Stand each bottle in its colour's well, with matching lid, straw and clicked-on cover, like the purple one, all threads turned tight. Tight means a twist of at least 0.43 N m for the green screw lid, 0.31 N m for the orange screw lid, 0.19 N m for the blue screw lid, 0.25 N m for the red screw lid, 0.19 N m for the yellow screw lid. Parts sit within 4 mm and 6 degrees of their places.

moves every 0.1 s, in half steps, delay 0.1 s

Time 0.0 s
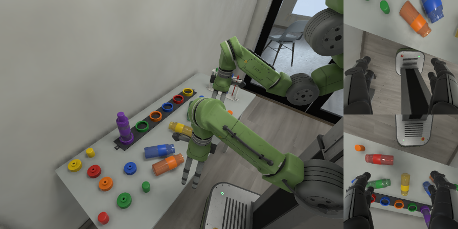C543 R556625403500600500463500407126t518426647i518574647m482574647r482426647e625590382 L524636328500600500538500593126t518574647i518426647m482426647r482574647e587594290

hold
R501494498 L501494498
R501480498e500482500 L501480498e500482500
R502464501e500464500 L503464499e500466500
R502450501e500452500 L502450501e500454500
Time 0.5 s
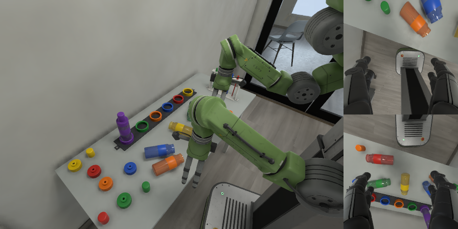C543 R556622403500600500463500407126t518426647i518574647m482574647r482426647e625589382 L524633328500600500538500593126t518574647i518426647m482426647r482574647e587593290

R503448499e500450500 L502448501e500450500
R503450499e500452500 L500450500e500452500
R501456498e500456500 L501456498e500456500
R501466498e500466500 L501466498e503462499
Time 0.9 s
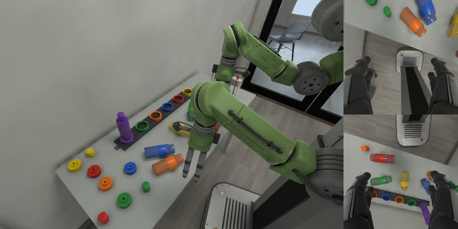C543 R556613403500600500463500407126t518426647i518574647m482574647r482426647e625578382 L524624328500600500538500593126t518574647i518426647m482426647r482574647e587583290

Re503482499 Le503478499
hold
hold
hold
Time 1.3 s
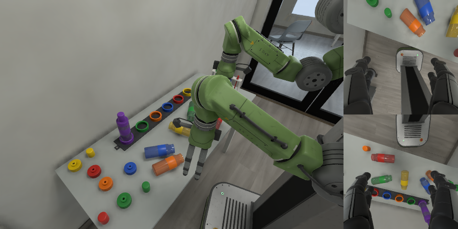C543 R556609403500600500463500407126t518426647i518574647m482574647r482426647e625574382 L524620328500600500538500593126t518574647i518426647m482426647r482574647e587578290

hold
hold
B505502497
B513505491
B524509484
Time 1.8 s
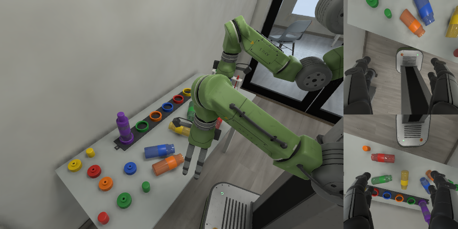C543 R556608403500600500462500408126t518426647i518574647m482574647r482426647e625574382 L523619329500600500538500592126t518574647i518426647m482426647r482574647e587578290

B534513478
B543517472
B550519467
B555520464
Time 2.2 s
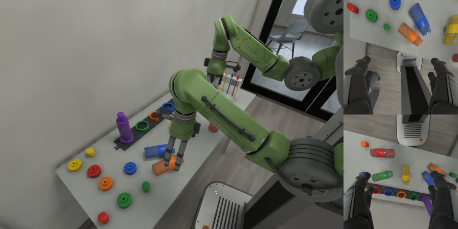C543 R545608408500600500456500410126t518426647i518574647m482574647r482426647e614574382 L507619336500600500545500590126t518574647i518426647m482426647r482574647e570578293

B558521462
L503498502 B560522461
B559522461
B556521463
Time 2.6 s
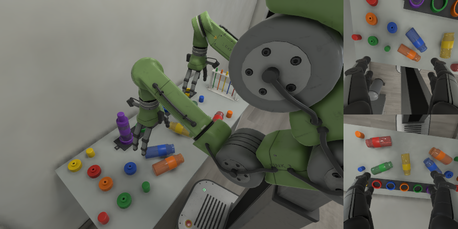C543 R528609417500600500446500416126t518426647i518574647m482574647r482426647e594574384 L482620350500600500554500584126t518574647i518426647m482426647r482574647e541578300

B551519466
B545517470
B537514475
B528511482
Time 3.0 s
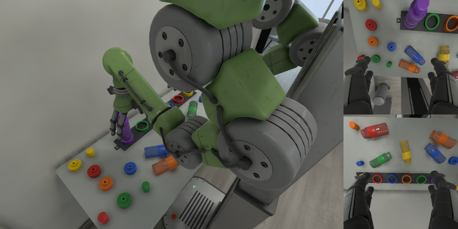C543 R513609427500600500438500422126t518426647i518574647m482574647r482426647e576574387 L461620365500600500562500578126t518574647i518426647m482426647r482574647e515578309

B518507489
hold
hold
hold
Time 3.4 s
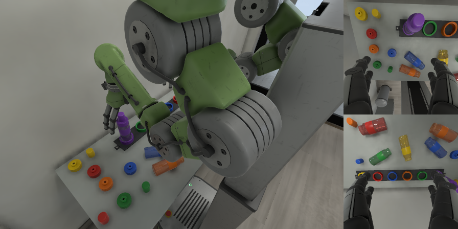C543 R509609430500600500436500423126t518426647i518574647m482574647r482426647e570574389 L456620370500600500564500577126t518574647i518426647m482426647r482574647e505578313

R506506497500486500500t500505500i500495500m500495500r500505500 L497504498500492500500t500494500i500506500m500506500r500494500 B501500499
R500518496498468499500t500511500i500489500m500489500r500511500 L479514497500482500500t500489500i500511500m500511500r500489500
R497536494497442496500t500511500i500489500m500489500r500511500 L459528496500464500500t500489500i500512500m500512500r500488500
R500546488497422496500t500509499i500489499m500489499r500511499e509528496 L446538491500450500500t500491500i500511500m500511500r500489500e493514508
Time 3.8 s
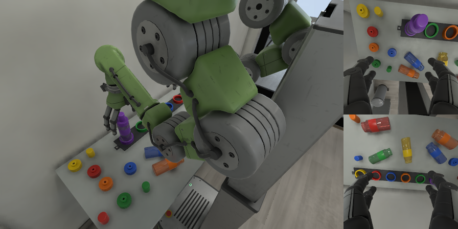C543 R511611429500600499449500414114t518435647i518565647m482565647r482435647e570574389 L454621369500600500557500582115t518565647i518435647m482435647r482565647e504579314

R505554482497410498500t500506500i500489500m500489500r500511500 L437546486500438500500t500494500i500511500m500511500r500489500
R509552480495406497500t500505500i500489500m500489500r500511500 L436546483499434502500t500495500i500511500m500511500r500489500
R511552481495402497500t500506500i500488500m500488500r500512500 L435548482499430502500t500495500i500511500m500511500r500489500
R510554483494402499500t500507500i500491500m500491500r500509500 L432550483501430503500t500493500i500511500m500511500r500489500
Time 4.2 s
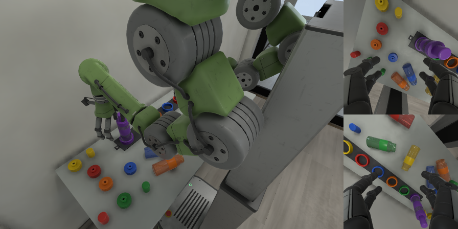C543 R511621427504600498503498400095t518442647i518553647m482553647r482447647e572579388 L442630367501600500522500598095t518557647i518447647m482447647r482553647e500583318

R505556482493404501500t500508500i500496500m500496500r500504500 L431550485501430503500t500492500i500511500m500511500r500489500
R505554482491404500500t500508500i500497500m500497500r500503500 L429550484499430502500t500491500i500504500m500504500r500495500
R506554481491404500500t500502500i500491499m500491499r500509499 L429550484499430502500t500491500i500504500m500504500r500496500
R508554482491404500500t500519498i500465493m500465493r500535493 L431550485501430503500t500491500
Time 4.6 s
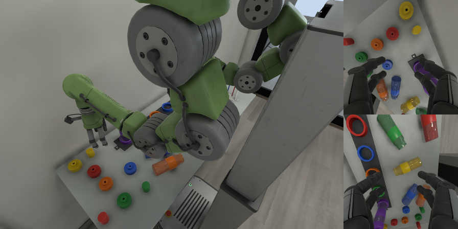C543 R513634422507600496574492433075t518453647i518545647m482545647r482455647e575581387 L426642363501600499465501594072t518546647i518458647m482458647r482541647e492590323

R508554482490404501500t500502500i500501500m500501500r500499500 L434550484501430503500t500491499i500520497m500520497r500481497
R507554483490404501500t500499500 L432550483499430502500t500499500i500501500m500501500r500499500
R508554482488404500500 L432550483499430502500t500500499
R507554483487404502500 L431550485501430503500t500501500
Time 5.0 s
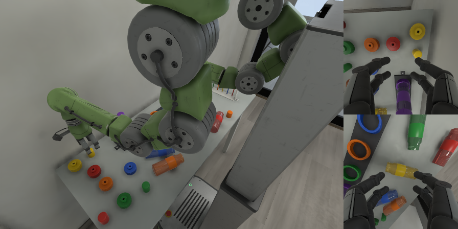C543 R514646419511599495599489498066t518457647i518539647m482539647r482461647e576582387 L411653360501600499424501564056t518539647i518467646m482467646r482533646e481593327

R505554482486404501500 L431550485501430503500
R506554481486404501500 L431548485501432503500
R507552483485408503500 L435546485498436503500
R506548485485414503500 L445540488498442503500
